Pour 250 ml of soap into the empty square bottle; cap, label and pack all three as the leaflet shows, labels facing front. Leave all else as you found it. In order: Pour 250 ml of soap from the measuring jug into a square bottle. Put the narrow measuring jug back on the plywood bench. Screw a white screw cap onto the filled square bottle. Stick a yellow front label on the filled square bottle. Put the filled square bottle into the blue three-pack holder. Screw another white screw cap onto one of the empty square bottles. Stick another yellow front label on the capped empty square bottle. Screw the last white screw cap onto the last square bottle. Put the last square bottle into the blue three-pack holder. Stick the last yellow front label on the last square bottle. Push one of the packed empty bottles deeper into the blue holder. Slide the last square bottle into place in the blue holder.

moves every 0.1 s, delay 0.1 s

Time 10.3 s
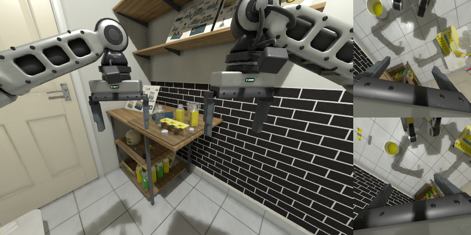C519 R533531313500600500401500486110e594508293 L464535327500600500401500486110e416512284 E493519

hold
R500498500 L500498500
R500494500e500494500 L500494500e500494500
R500488500e500488500 L500488500e500488500
R500483500e500482500 L500483500e500482500
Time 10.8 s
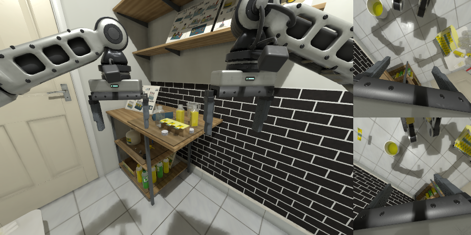C519 R533530313500600500401500486110e594509293 L464534327500600500401500486110e416512284 E493519

R500479500e500479500 L500478500e501479500
R500474500e498476500 L500473500e502476500
R500474500e498477500 L500474500e502477500
R500478500e500479500 L500479500e500479500
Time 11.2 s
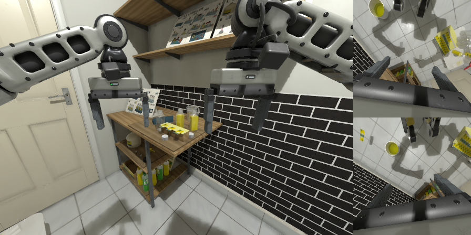C519 R533529313500600500401500486110e594509293 L464533327500600500401500486110e416512284 E493519

R500479500e500479500 L500480500e500479500
R500480500e500480500 L500480500e500479500
R500481500e500481500 L500481500e500480500
R500481500e500481500 L500480500e500481500
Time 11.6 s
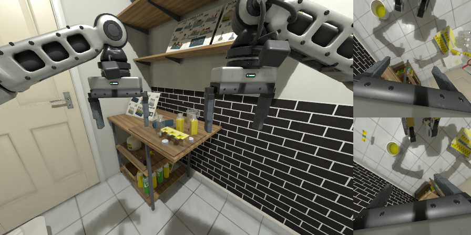C519 R533529313500600500401500486110e593508293 L464533327500600500401500486110e416511284 E493519

R500481500e500480500 L500480500e500481500
R500479500e500480500 L500480500e500480500
R500480500e500480500 L500482500e499480500
R500481500e500480500 L500481500e499480500
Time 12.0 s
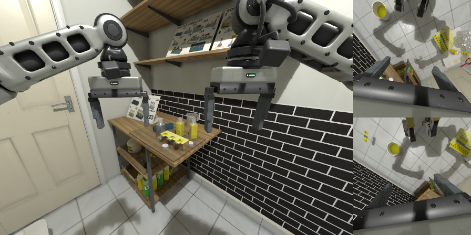C519 R533528313500600500401500486110e593508293 L464533327500600500401500486110e416511284 E493519

R500481500e501480500 L500480500e500480500
R500480500e500480500 L500479500e500480500
R500480500e500480500 L500480500e500480500
R500480500e500480500 L500481500e500480500
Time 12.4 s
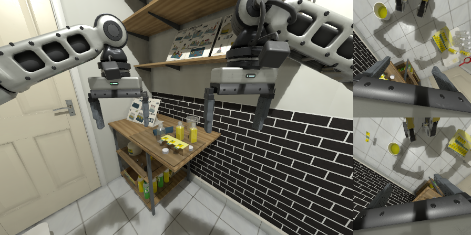C519 R533529313500600500401500486110e593508293 L464533327500600500401500486110e416511284 E493519

R500480500e500480500 L500481500e500480500
R500483500e501481500 L500482500e499481500
R500487500e502484500 L500487500e498484501
R500494500e502491500 L500494500e498491501
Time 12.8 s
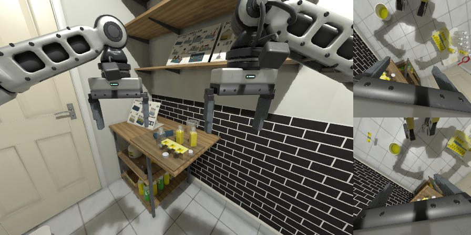C519 R533530313500600500401500486110e594508293 L464534327500600500401500486110e416511284 E493519

hold
R500500500
L500499500
hold
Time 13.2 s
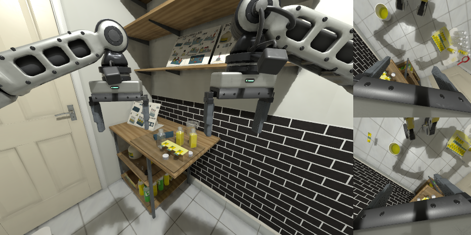C519 R533531313500600500401500487110e594508293 L464535327500600500401500486110e416512284 E493519

hold
B502500501
B508500503
B516500506
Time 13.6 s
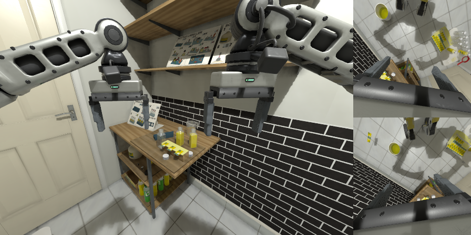C519 R533530313500600500401500486110e594508293 L464535327500600500401500486110e415512285 E493519

B524500509
B532500512
B539501515
B546501517
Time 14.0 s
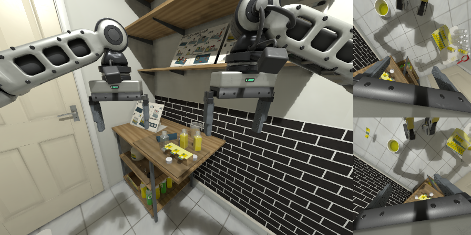C519 R533530313500600500401500486110e594508293 L464535327500600500401500486110e415512284 E493519

B552501520
B557501522
B562501524
L499500500 B566501525
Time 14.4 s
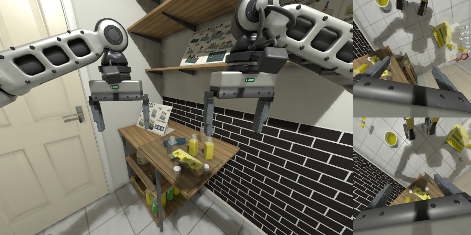C519 R533530313500600500401500486110e594508293 L464535327500600500401500486110e415512284 E493519

B569502526
B571502527
B572502528
B572502528
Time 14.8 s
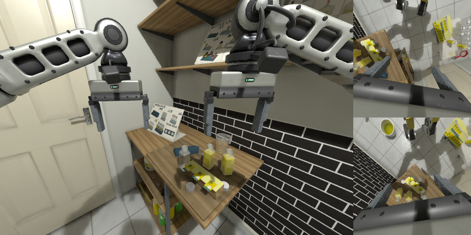C519 R533530313500600500401500486110e594508293 L464535327500600500401500486110e415512284 E493519

B572502527
B571502527
B568502526
B564501525
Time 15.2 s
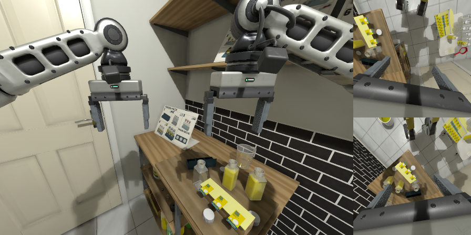C519 R533531313500600500401500486110e594508293 L464535327500600500401500486110e415512284 E493519

B560501523
B556501521
B550501519
B544501517
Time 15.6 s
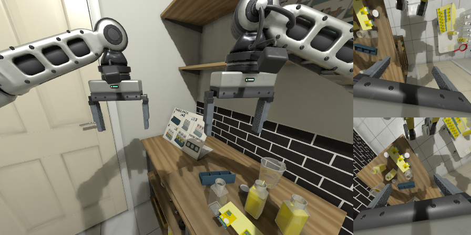C519 R533531313500600500401500486110e595508289 L464535327500600500401500486110e416512282 E493519

L501499499 B537500514
B530500511
B522500508
B514500506
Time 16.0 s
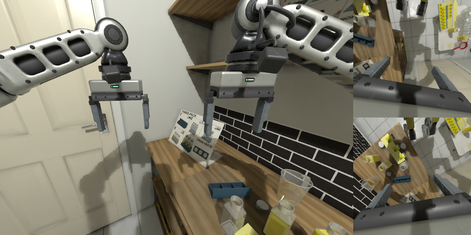C519 R533531313500600500401500486110e594508293 L464535327500600500401500486110e416511284 E493519

hold
hold
hold
hold
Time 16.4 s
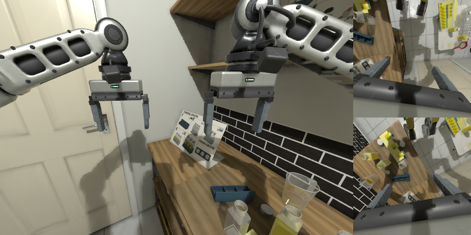C519 R533530313500600500401500486110e594508293 L464535327500600500401500486110e416512284 E493519

hold
hold
hold
E500501
E503516
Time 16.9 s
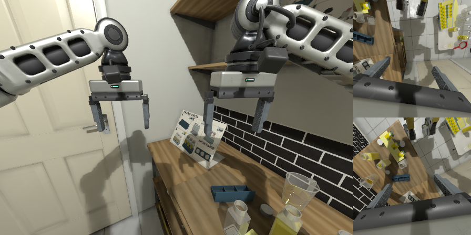C519 R533530313500600500401500486110e594508293 L464535327500600500401500486110e416511284 E493519

E509545
E516578
E522603
E523611
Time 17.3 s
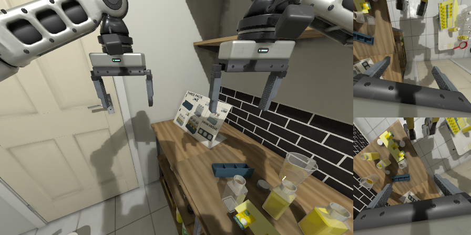C534 R537525313500600500400500492110e597503289 L470529330500600500400500492110e419506290 E496534

E521599
E514568
hold
hold
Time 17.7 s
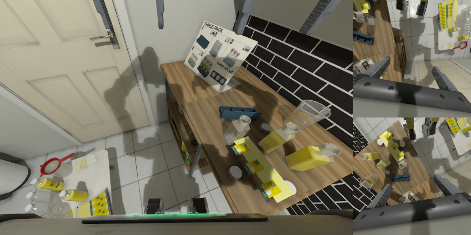C554 R543518314500600500400500499110e601496286 L477522336500600500400500499110e423499300 E500554

hold
hold
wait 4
B500500498
B500500496
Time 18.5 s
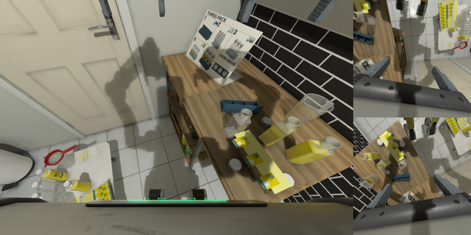C555 R544518314500600500400500499110e602495286 L477522337500600500400500499110e424499300 E500555

B500500494
B500500492
B500500490
B500500488
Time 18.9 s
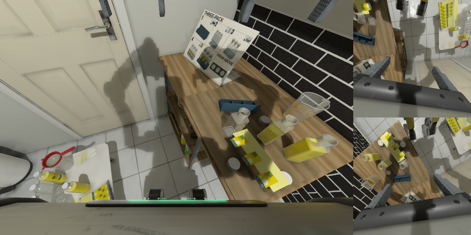C555 R544518314500600500400500499110e602495286 L477522337500600500400500499110e424499300 E500555

B500500487
B500500486
B500500485
B500500484
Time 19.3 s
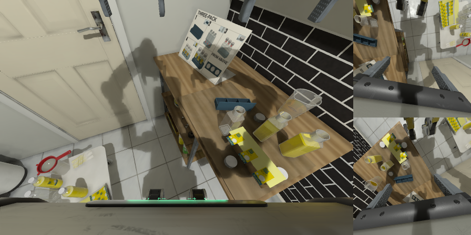C555 R544518314500600500400500499110e602495286 L477522337500600500400500499110e424499300 E500555

B500500483
B500500483
B500500483
B500500482
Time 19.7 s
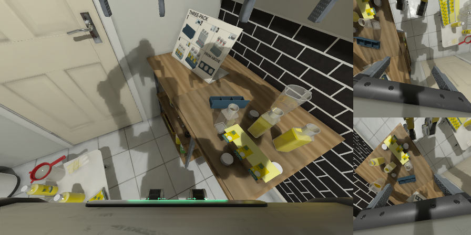C555 R544518314500600500400500499110e602495286 L477522337500600500400500499110e424499300 E500555

B500500482
B500500483
B500500484
B500500484
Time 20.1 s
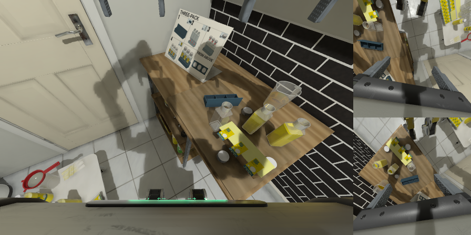C555 R544518314500600500400500499110e602495286 L477522337500600500400500499110e424499300 E500555

B500500485
B500500486
B500500488
B500500489
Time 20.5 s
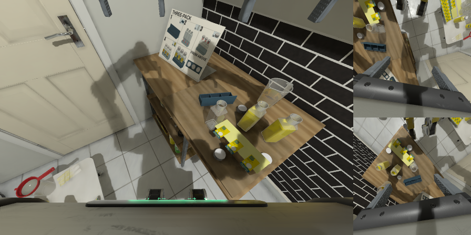C555 R544518314500600500400500499110e602495286 L477522337500600500400500499110e424499300 E500555

B500500491
B500500493
B500500495
B500500497
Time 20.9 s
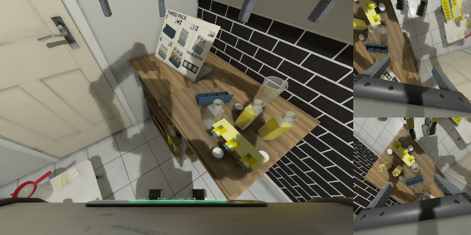C555 R544518314500600500400500499110e602495286 L477522337500600500400500499110e424499300 E500555

hold
B500500499
hold
B500500498
B500500497
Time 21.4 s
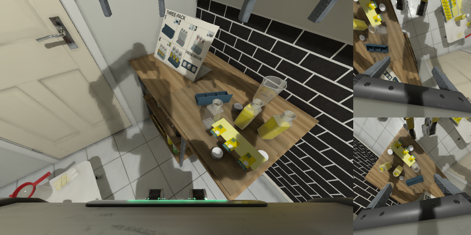C555 R544518314500600500400500499110e602495286 L477522337500600500400500499110e424499300 E500555

B500500496
B500500495
B500500495
B500500494
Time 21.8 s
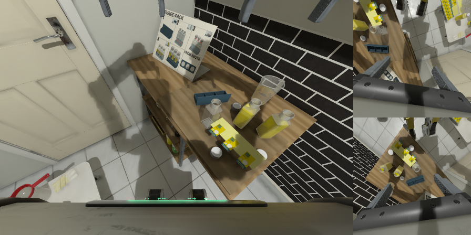C555 R544518314500600500400500499110e602495286 L477522337500600500400500499110e424499300 E500555

B500500493
B500500493
B500500493
B500500492
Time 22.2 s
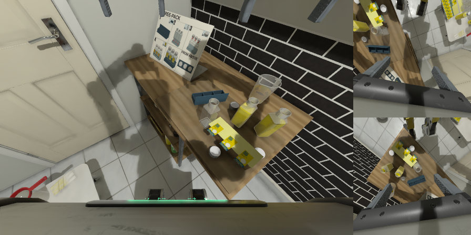C555 R544518314500600500400500499110e602495286 L477522337500600500400500499110e424499300 E500555

B500500491
B500500491
B500500491
B500500491
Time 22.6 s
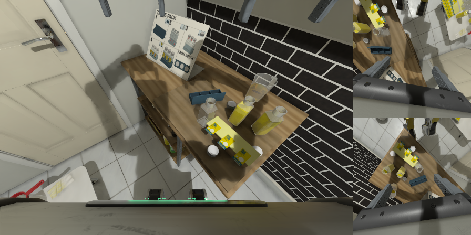C555 R544518314500600500400500499110e602495286 L477522337500600500400500499110e424499300 E500555

B500500491
B500500491
B500500492
B500500492
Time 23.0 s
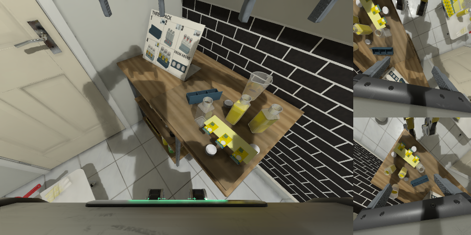C555 R544518314500600500400500499110e601495287 L477522337500600500400500499110e423499300 E500555

B500500492
B500500492
B500500493
B500500493
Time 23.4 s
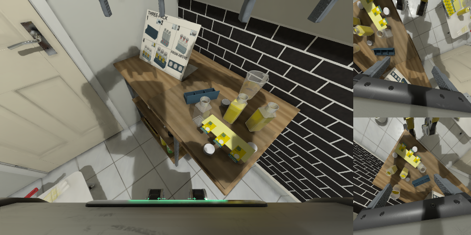C555 R544518314500600500400500499110e602495286 L477522337500600500400500499110e424499300 E500555

B500500494
B500500495
B500500495
B500500496
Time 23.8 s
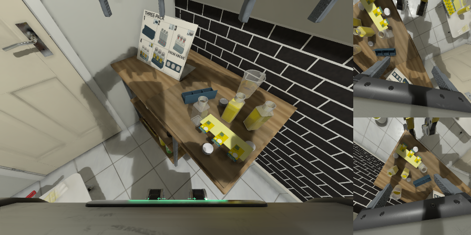C555 R544518314500600500400500499110e602495286 L477522337500600500400500499110e424499300 E500555

B500500497
hold
B500500499
hold
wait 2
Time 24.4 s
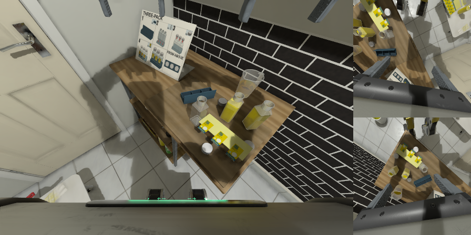C555 R544518314500600500400500499110e602495286 L477522337500600500400500499110e424499300 E500555

E488499
E462496
E433492
E415489
E418490
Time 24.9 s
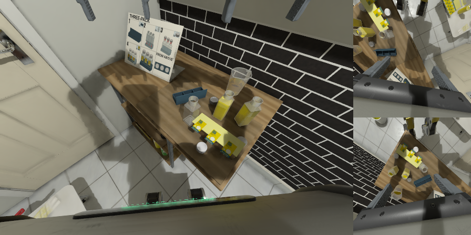C554 R533518319500600500401500487110e594496298 L465522333500600500401500487110e416499290 E493554

E443493
hold
hold
hold
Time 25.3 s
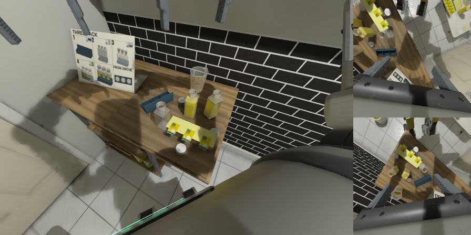C552 R508518324500600500409500459110e572496321 L438523318500600500409500459110e403499263 E476552

hold
hold
hold
R507517514500516507500e525503492
R514534529500532514495e546512486
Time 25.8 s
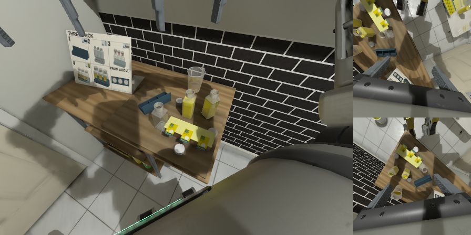C552 R507519324499600500408499460110e571496322 L437523317500600500409500459110e403499262 E476552

R519541537501540517500e551523485
R518541537501540517500e545530486
R516540537501539517500e540533485
R517540537501539517495e536531482
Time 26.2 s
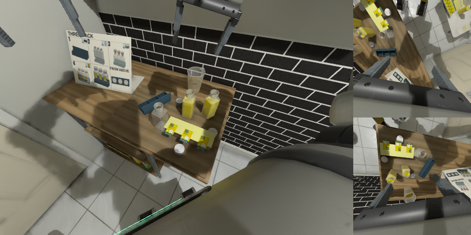C552 R515539341474596510407473523105e594508315 L437523317500600500409500459110e403499262 E476552

R519540538501540517500
R519540538500539518500
R519540537497537519500
R519539537494535521500
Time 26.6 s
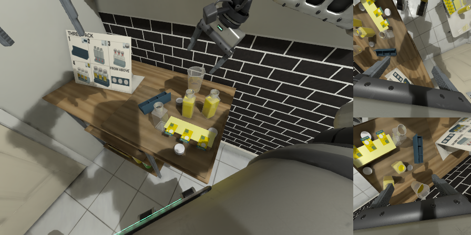C552 R523555357460588527443454568100e606520307 L437522317500600500409500459110e403499262 E476552

R519539536491533524500
R518539536488530527500
R517539536487529529500
R518538537487529529500
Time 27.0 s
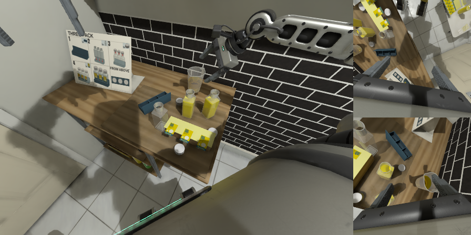C552 R530572373443575535499457590100e611526301 L437522317500600500409500459110e403499262 E476552

R518537536487528528500
R519536536487528528500
R518534535489526526500
R517532533490525524500
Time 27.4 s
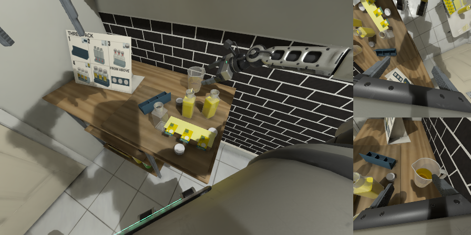C552 R538587387433557547548484586100e609531303 L437522317500600500409500459110e403499262 E476552

R514525526492520519500
R507513514496510510500
hold
R499500500500500500500
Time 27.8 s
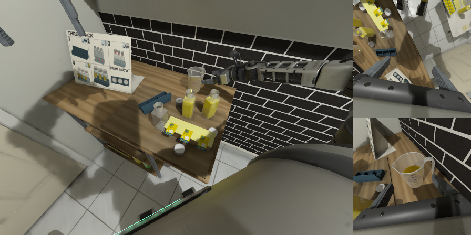C552 R541594394433550555564500577100e607536305 L437522317500600500409500459110e403499262 E476552

R499500500
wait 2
R500500500
R499501501
R493506507
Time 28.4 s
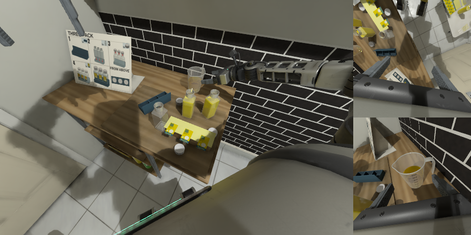C552 R541594394433550555564500577100e607536305 L437522317500600500409500459110e403499262 E476552

R485513513500499500500
R479516517500498500500
R479516518e477512519
R481515516e477511518
